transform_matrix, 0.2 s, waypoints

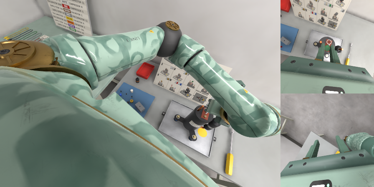R 327 -516 320, -19 -31 -93, -87 50 1, 55. L 416 -46 327, 50 19 -85, 34 -94 -1, 17. Base. Head 44 59. Camera 75 45 748, 37 36 -86, 69 -72 0
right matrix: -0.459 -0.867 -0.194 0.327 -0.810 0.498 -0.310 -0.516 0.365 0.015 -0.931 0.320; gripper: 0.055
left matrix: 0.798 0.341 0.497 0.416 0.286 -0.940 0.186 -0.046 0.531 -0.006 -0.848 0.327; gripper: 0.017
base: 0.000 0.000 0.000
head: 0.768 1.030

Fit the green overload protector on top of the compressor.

right matrix: -0.460 -0.867 -0.194 0.327 -0.810 0.499 -0.310 -0.515 0.365 0.015 -0.931 0.320
left matrix: 0.796 0.336 0.503 0.417 0.286 -0.942 0.176 -0.047 0.533 0.004 -0.846 0.308; gripper: 0.000
head: 0.766 1.029
